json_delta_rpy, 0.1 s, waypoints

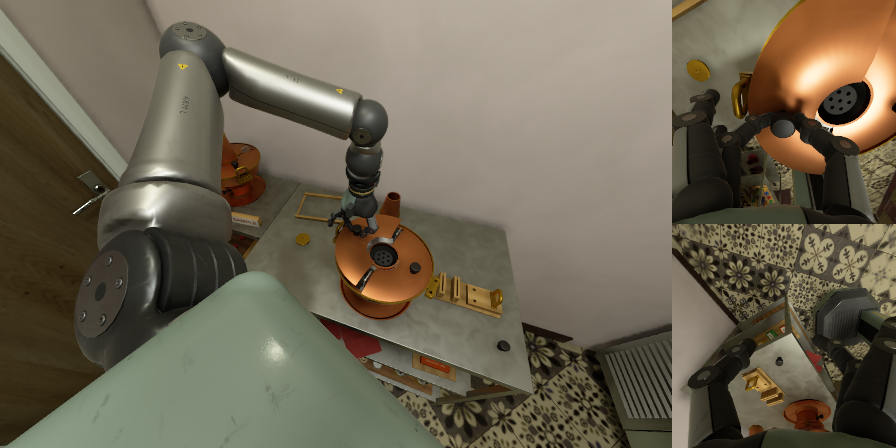R 507 -391 214, 0 0 -100, -100 6 0, 66, tips 0 -42 145, 23 103 129, 0 41 147, -23 102 130. L 451 285 238, 1 0 -100, 12 -99 0, 16, tips 0 18 144, 23 -78 145, 0 -15 145, -23 -78 145. Base. Head 43 49. Camera 113 53 728, 48 45 -75, 68 -73 0

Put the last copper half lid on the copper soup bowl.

{"right": {"position": {"x": 0.4, "y": 0.1, "z": -0.2}, "rotation": {"roll": -0.2, "pitch": -0.2, "yaw": -0.6}, "grip": 0.53, "thumb": {"thumb_x": 0.0, "thumb_y": -1.1, "thumb_z": 0.0}, "index": {"index_x": 0.0, "index_y": -0.5, "index_z": -0.4}, "middle": {"middle_x": 0.0, "middle_y": 1.2, "middle_z": -0.1}, "ring": {"ring_x": 0.0, "ring_y": -0.9, "ring_z": 0.4}}, "left": {"position": {"x": 4.9, "y": 1.7, "z": -5.5}, "rotation": {"roll": -1.4, "pitch": 0.1, "yaw": 0.0}, "grip": 0.01, "thumb": {"thumb_x": 0.0, "thumb_y": -18.7, "thumb_z": -8.0}, "index": {"index_x": 0.0, "index_y": -0.1, "index_z": -0.1}, "middle": {"middle_x": 0.0, "middle_y": 23.2, "middle_z": -10.1}, "ring": {"ring_x": 0.0, "ring_y": -0.1, "ring_z": -0.1}}, "base": {"forward": -0.5, "left": 0.7, "turn_left": 0.0}, "head": {"pan": -0.3, "tilt": 0.0}}
